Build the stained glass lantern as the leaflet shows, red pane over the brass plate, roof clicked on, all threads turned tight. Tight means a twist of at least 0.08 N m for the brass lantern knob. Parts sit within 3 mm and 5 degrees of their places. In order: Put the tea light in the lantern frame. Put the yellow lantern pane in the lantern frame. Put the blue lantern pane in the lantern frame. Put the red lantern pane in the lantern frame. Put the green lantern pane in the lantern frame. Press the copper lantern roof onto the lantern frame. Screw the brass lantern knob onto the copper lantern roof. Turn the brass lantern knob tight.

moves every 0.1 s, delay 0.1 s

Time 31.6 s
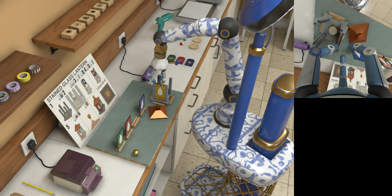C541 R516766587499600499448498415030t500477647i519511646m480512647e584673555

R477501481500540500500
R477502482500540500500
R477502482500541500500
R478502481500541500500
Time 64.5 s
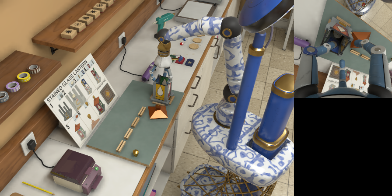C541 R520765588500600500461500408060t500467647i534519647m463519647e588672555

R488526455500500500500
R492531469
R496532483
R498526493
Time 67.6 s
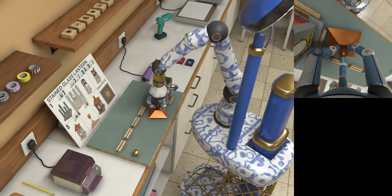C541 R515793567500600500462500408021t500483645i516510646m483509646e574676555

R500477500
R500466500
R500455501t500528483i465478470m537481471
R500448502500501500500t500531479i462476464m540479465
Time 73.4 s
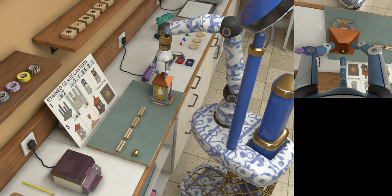C541 R523759598499600499429498430050t500467646i528517646m471516646e588672557

R490484471500494500500
R485502454500492500500
R482513446500491500500
R482517445500490500500
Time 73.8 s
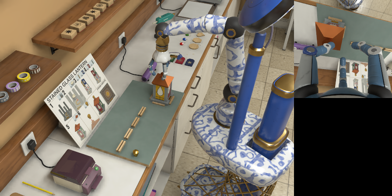C541 R518754586499600499435499424050t500467646i528517646m471516646e590672554

R483518445500490500500t500499500
R482518445500490500500
R483518445499490500500
R483518445499490500500e480505490
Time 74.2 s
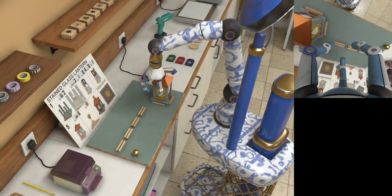C541 R509763559500600500448500414051t500467646i528517646m471516646e586672552

R482517446499490500500
R482518445500490500500
R482518446500490501500
R483518446499490501500
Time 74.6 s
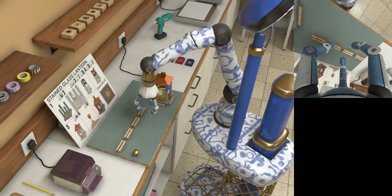C541 R501770535501600500462500408051t500467646i528517646m471516646e576675547

R483518446499490500500
R482518445499490500500
R482518446500490501500
R483518448500490501500
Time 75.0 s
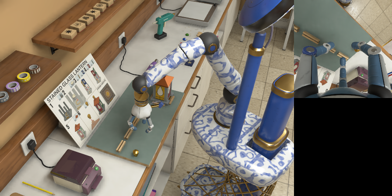C541 R493778512501600500476500403051t500466646i528517646m471516646e563682540

R486521457499492501500
R489524469499495501500
R494521483499497501500
R497515494
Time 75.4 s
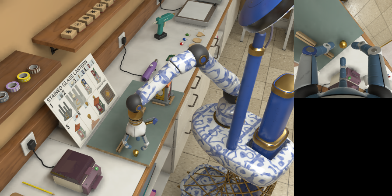C541 R488788495501600500487500401051t500467646i528517646m471516646e552691532

R500507500
R500502501
hold
hold
R499502502t500504500i496497500m504498500
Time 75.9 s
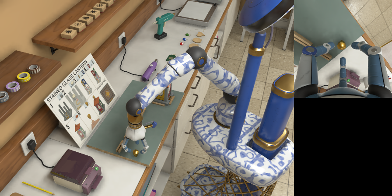C541 R487791494500600500487500401051t500466646i528517646m471516646e550693531

R498507503
R498514503t500504500
R499518501t500504500i496498500m503498500
R500516500t500504500i496498500m503498500
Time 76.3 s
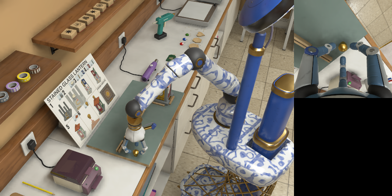C541 R486795495500600500487500401042t500471646i525514646m475514646e549694531

R501511500t500504500i496498500m503498500
Rt500504500i496498500m503498500
Rt500504500i496498500m503498500
R500500500t500504500i496498500m503498500
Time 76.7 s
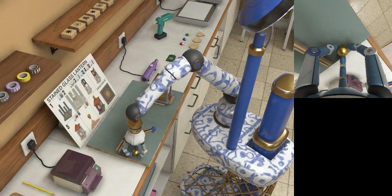C541 R487799495500600500487500401032t500476646i520512646m478512646e547696530

Rt500504500i496497500m503498500
Rt500504500i496497500m503498500
Rt500499500i500499500m503498500
Rt500499500i501500500m504498501
Rt500503499i496498498m502499499
R500500501t500509497i490494495m508496496
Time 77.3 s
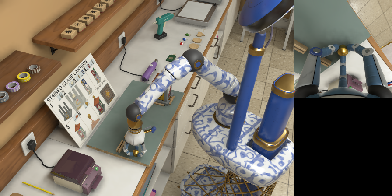C541 R486799495500600500487500401026t500478647i518510647m482510647e547696530

Rt500511496i486492494m511494494
hold
Ri488493494
hold
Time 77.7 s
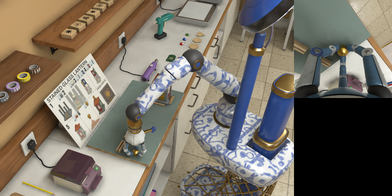C541 R486799495500600500487500401022t500481646i516510646m483510646e547696530

R500499500
R500494500
R501487501
R502476507500498500500
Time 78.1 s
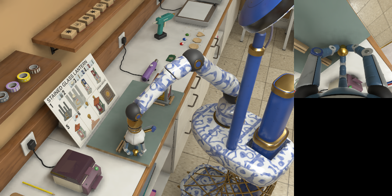C541 R486797495500600500487500401022t500481646i516510646m483509646e547696530

R505468515500496500500
R510468531500493500500t500510496i487492493m512494494e522478516
R515473544500490500500t500511495i485491492m514493493
R517476551500488500500t500513494i484490491m516492492
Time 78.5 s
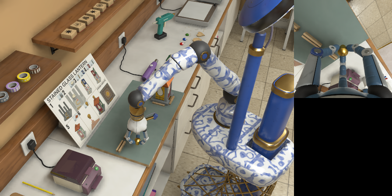C541 R490785505500600500495500400022t500481646i516510646m483509646e554689535

R517477553500488499500
R517477554501488499500m515492492
R518478553501488499500
R518478553500488499500
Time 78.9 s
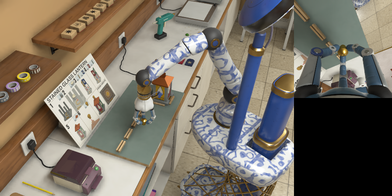C541 R498775527499600500513500401022t500481646i516510646m483509646e567679546

R517478554500488499500
R517478554501487499500
R517478553501487500500
R518478553501488500500
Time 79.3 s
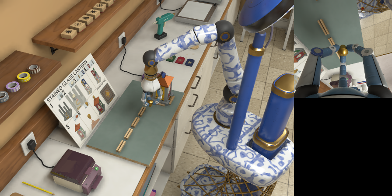C541 R505766550500600499531500405022t500481646i516510646m483509646e579674552

R518478554501488499500
R517478553500488499500
R517478553500488500500
R518478553501488500500
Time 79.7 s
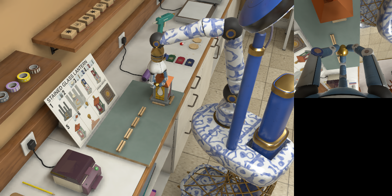C541 R513757572500600499548499412022t500481646i516510646m483509646e588672554

R518479553501488499500
R515483547501489499500
R512489538501491500500
R507498523501495500500
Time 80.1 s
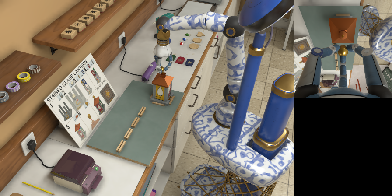C541 R521749594500600500562500422022t500481646i516510646m483509646e591672556

R504506510
R501507503
hold
hold
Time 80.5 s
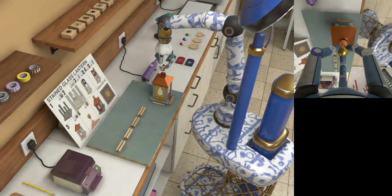C541 R522750598500600500564500423022t500481646i516510646m483509646e590672558

hold
R500500500500499500500
R501503500
R501505500i483490490m514493492
R500505501
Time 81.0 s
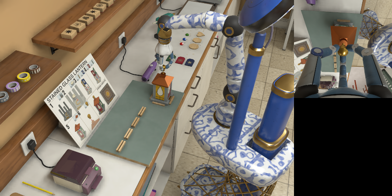C541 R522751598500600500565500424022t500481646i516510646m483509646e590672558

R500505501
R500505500
R501505499
R500505500
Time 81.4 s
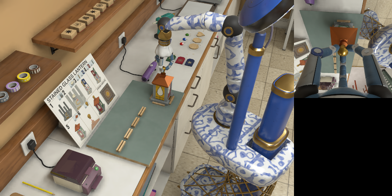C541 R522754598500600500565500424022t500481646i515510646m483510646e590672558

R500504500
R500503500
hold
R500499500
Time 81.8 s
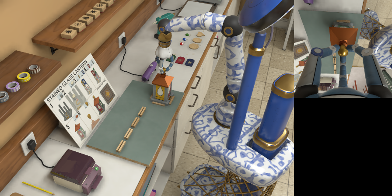C541 R522755598500600500565500424021t500482646i515510646m483510646e590672558

hold
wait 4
R499500500500523500500
R499500500500546500500
R499500500500555500500
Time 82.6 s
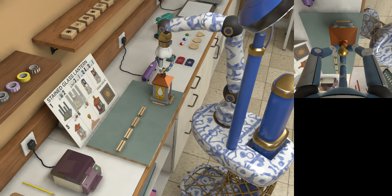C541 R522755598500600500554500416022t500482646i515510646m483510646e590672558

R499500500500555500500
R499500500500555500500
R499500500500556500500t499512494i482490490m514492493
R499500500500555500500
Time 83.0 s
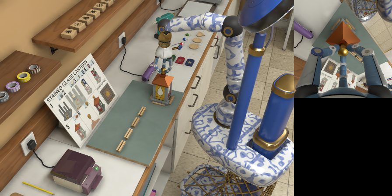C541 R522755598500600500475500403022t500482646i516510646m483510646e589672558

R499500501500555500500
R499499501500556500500
R499499501500556500500
R499500501500556500500
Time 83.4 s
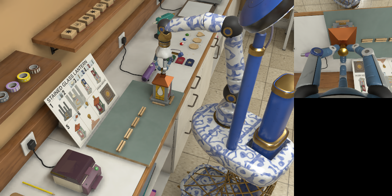C541 R522755598501600500412500452022t500482646i516510646m484510646e589672558

R499500501500555500500
R499499501501555500500
R500499501501555500500
R500499501500556500500
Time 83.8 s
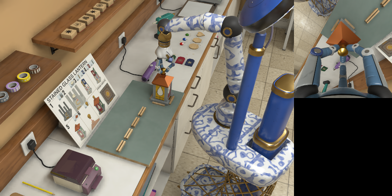C541 R522755598501600500405501532022t500481646i516509646m484510646e589672557

R500499501500556500500
R500499501501555500500
R500499501501555500500
R500499501500555500500
